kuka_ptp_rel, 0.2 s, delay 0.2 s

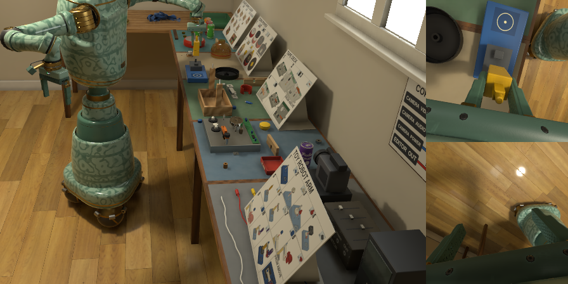R joints 107 132 -90 107 -137 123 -137, 127 -638 248, 1 1 -100, -94 35 0, 110. L joints 81 77 -83 97 122 -91 -27, 447 428 182, 6 -19 -98, -95 -30 0, 33. Torso joints 346. Base. Camera 971 -2080 982, -13 86 -50, 98 18 6

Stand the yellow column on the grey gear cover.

L: PTP_REL {A1 -0.15, A2 -0.05, A3 -0.03, A4 -0.08, A5 -0.13, A6 0.21, A7 -0.14}
L: GRIP(27.5)
